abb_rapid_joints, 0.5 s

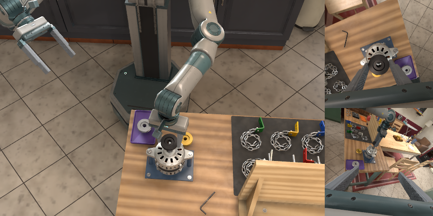R joints 53 39 -23 114 -100 81 -29, 654 -152 1261, 43 70 -56, 90 -28 34, 128. L joints 80 21 -66 45 -111 97 13, 808 278 1066, 0 1 -100, -12 -99 -1, 65. Torso joints 838. Camera 1385 386 2215, -53 -12 -84, -18 98 -3
T_ROB_R: MoveAbsJ [53.1,38.7,-23.1,114.1,-100.2,81.2,-29.3], vmax, fine, tool0;
T_ROB_R: g_MoveTo 128.0;
T_ROB_L: MoveAbsJ [80.3,21.1,-66.4,44.8,-111.2,97.3,13.5], vmax, fine, tool0;
T_ROB_L: g_MoveTo 64.8;
Set_torso [838.3];

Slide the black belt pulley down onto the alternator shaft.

T_ROB_L: MoveAbsJ [79.9,21.4,-66.3,45.3,-111.2,97.0,13.6], vmax, fine, tool0;
T_ROB_L: g_MoveTo 54.9;
